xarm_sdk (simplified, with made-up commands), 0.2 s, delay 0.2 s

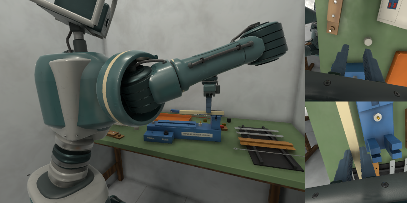R 479 -226 174, 0 -1 -100, 92 40 0, 15. L 348 230 188, 0 1 -100, 99 17 0, 28. Base. Camera -208 -491 391, 73 65 -23, 65 -76 -6
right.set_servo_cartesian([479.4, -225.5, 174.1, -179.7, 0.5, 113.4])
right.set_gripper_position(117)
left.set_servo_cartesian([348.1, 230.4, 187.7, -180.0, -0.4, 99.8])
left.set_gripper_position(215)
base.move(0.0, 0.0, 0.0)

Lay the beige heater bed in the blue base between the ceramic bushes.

right.set_servo_cartesian([480.8, -115.7, 152.3, -180.0, 0.3, 114.2])
right.set_gripper_position(0)
left.set_servo_cartesian([347.9, 230.5, 187.3, -180.0, -0.4, 99.8])
base.move(0.2, 0.2, 0.0)
